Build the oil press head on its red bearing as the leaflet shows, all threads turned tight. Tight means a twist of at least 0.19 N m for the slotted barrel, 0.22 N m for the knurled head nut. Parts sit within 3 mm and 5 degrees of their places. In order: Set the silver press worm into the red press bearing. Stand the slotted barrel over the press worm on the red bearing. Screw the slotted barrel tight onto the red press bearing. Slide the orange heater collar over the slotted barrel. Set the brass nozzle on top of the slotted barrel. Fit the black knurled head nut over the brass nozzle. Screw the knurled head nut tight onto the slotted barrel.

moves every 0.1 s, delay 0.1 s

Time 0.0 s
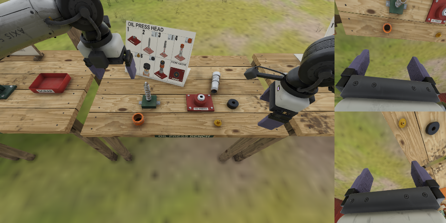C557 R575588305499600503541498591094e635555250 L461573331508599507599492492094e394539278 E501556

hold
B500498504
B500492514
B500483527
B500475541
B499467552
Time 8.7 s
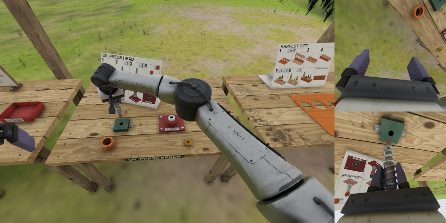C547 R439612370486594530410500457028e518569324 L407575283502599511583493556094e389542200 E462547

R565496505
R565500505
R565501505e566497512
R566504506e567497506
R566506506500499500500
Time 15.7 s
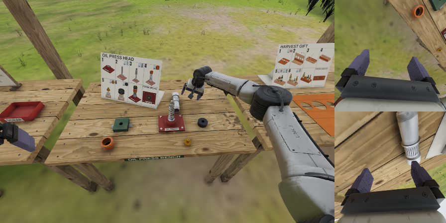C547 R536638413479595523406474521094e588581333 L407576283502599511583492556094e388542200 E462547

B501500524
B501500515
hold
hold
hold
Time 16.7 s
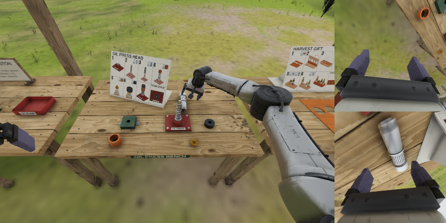C547 R536638413479595523406474521094e587581333 L407576283502599511583492556094e388542200 E462547

R490500505500491500500
R486500507500489500500
R487500507500490500500
R492500504500494500500
hold
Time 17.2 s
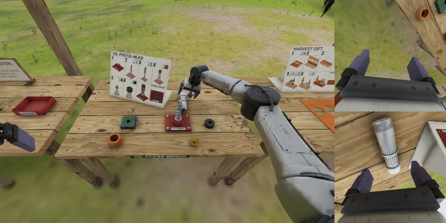C547 R530638415476595519404474506094e580583335 L407576283502599511583493556094e388542200 E462547

hold
hold
R500500501
R498505502500500500493
R496513503
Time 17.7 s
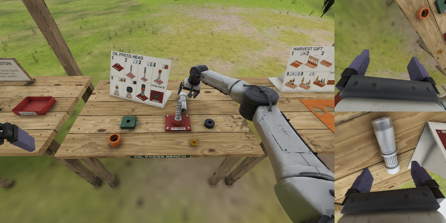C547 R530638416476595519404474506094e579583335 L407576283502599511583492556094e388542200 E462547

R494523504500500500480
R492530506
R492531506500500500477
R493527505
R496518504 L500500501
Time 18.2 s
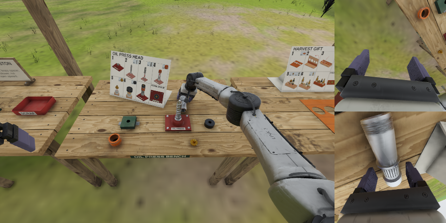C547 R527652418475595518404474506066e568590335 L407576283502599511583493556094e388542200 E462547

R499508502
R500501501
hold
R500500500500500500460
R499500500500500500460
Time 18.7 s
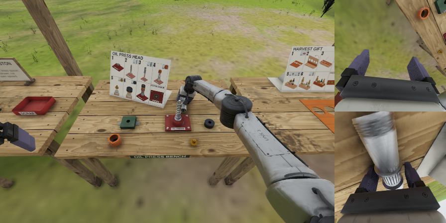C547 R526655419476595519404474506066e563593335 L407576283502599511583492556094e388542200 E462547

R500500500500500500460
R500500500500500500460
R500500500500500500460
R500500500500500500460
R500500500500500500490
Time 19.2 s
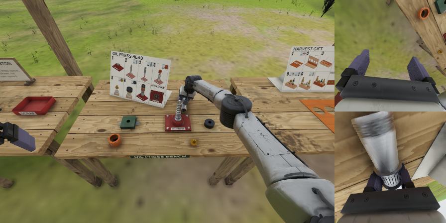C547 R526655419475595519404474505040e563593335 L407576283502599511583492556094e388542200 E462547

R500500500500500500490
R500500500500500500490
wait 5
R500489500
R500476500500501500500
R500456500498502502500
R500440499495503505500
R497434494489506511500
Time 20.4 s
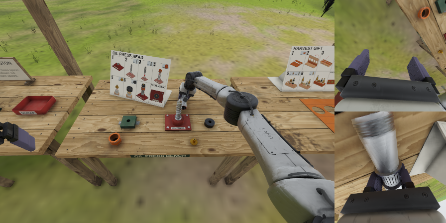C548 R526647418475595518404474507040e567588336 L407576283502599510583493556094e388542200 E462547

R495437488483509515500
R494440485480511516500
R494440484479511516500
R494443484479510516500
R494448483478510515500
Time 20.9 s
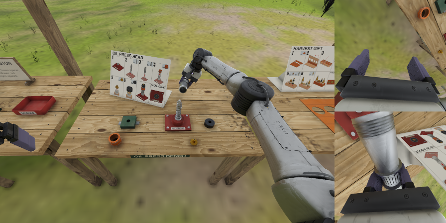C548 R524615412454589497415457532040e571576336 L407576283502599511583492556094e388542200 E462547

R494456480477509514500
R493464477477508514500
R493472475476508513500
R493479473475507513500
R492487470474506512500e529512494
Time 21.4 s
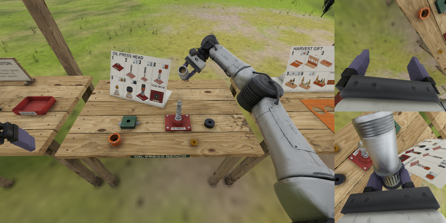C548 R520595401432569474434458563040e576574336 L407576283502599511583492556094e388542200 E462547

R492492468474505512500e531514493
R493498467474504511500
R493503466474504510500
R493507467475503510500
R494509470477501509500
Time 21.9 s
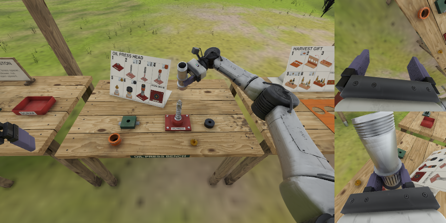C548 R516594384418538457447481583040e592582332 L407576283502599511583492556094e388542200 E462547

R495507477482500507500
R496504485488500504500
R498501493494500503500
hold
hold
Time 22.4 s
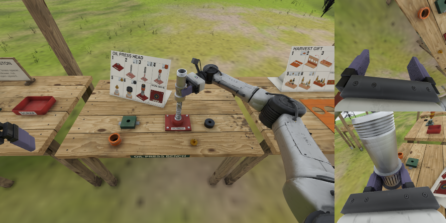C548 R513598372415516450449500586040e599589329 L407576283502599511583492556094e388542200 E462547

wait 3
R500497501
hold
R500497501
hold
hold
R500504501
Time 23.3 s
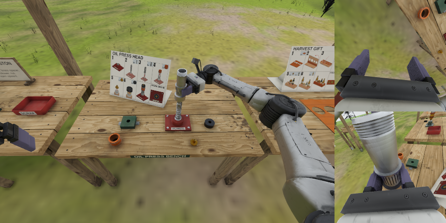C548 R513598372415516450449500586040e599589329 L407576283502599511583492556094e388542200 E462547

R500510501
R500517500
R500522500
R500528501
R500531501
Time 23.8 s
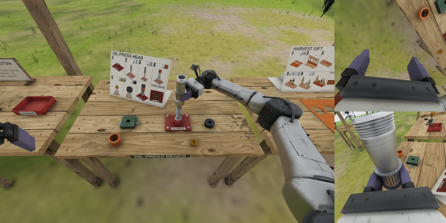C548 R513607372415516450449500586040e599591328 L407576283502599511583492556094e388542200 E462547

R500533501e494511500
R500533500e493510501
R500533501
R500531501
R500525501
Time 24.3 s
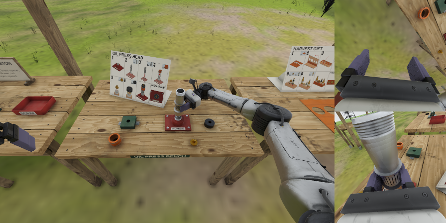C548 R513625372415515450449500586040e595598328 L407576283502599511583492556094e388542200 E462547

R499518501
R500511501
R500508501
hold
R500500501
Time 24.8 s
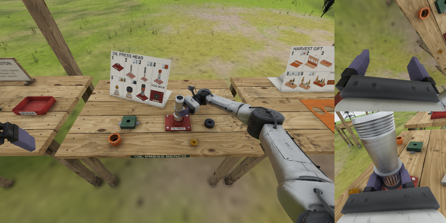C548 R513634372415515450449500586040e592603328 L407576283502599511583492556094e388542200 E462547

hold
hold
R500501500500500500524
hold
hold
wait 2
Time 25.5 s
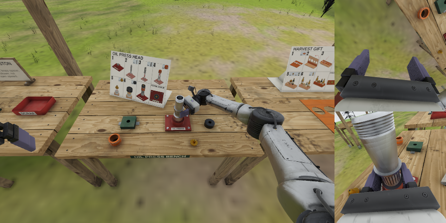C547 R513634372415515450449500586051e592603328 L407576283502599511583492556094e388542200 E462547

hold
hold
hold
R499496500501500499500
R498490500502500496500
R497481499504500492500
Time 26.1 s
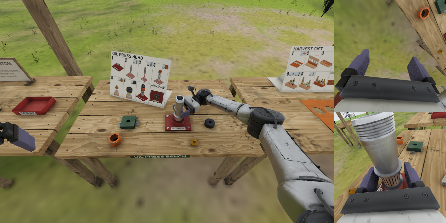C547 R513633372415517450449500586064e592603328 L407576283502599511583492556094e388542200 E462547

R496471498507500488500
R496467498510500484500
R497470498512500480500
R499481499513500478500
R501493501513500478500
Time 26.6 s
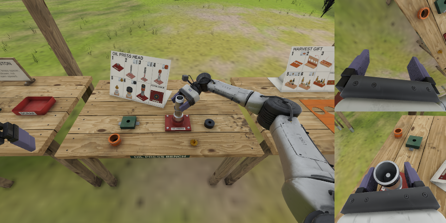C547 R511619371424547455449500586064e597590329 L407576283502599511583492556094e388542200 E462547

R502501501514500477500e498478503
R503504501514500477500
R503503502514500477500
R503503503513500477500
R504502502513500477500
